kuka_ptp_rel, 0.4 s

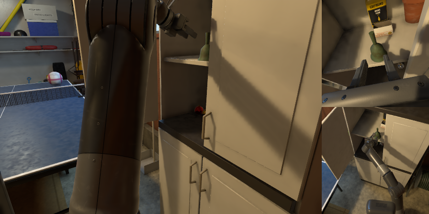R joints -37 16 20 67 -61 60 65, 588 440 1388, 90 7 -43, 7 -100 -1, 40. Camera 34 -214 1362, 50 80 -32, 85 -53 -2

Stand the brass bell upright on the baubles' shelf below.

PTP_REL {A1 1.88, A2 5.13, A3 -0.11, A4 -6.02, A5 0.25, A6 -1.65, A7 -3.00}
GRIP(37.2)
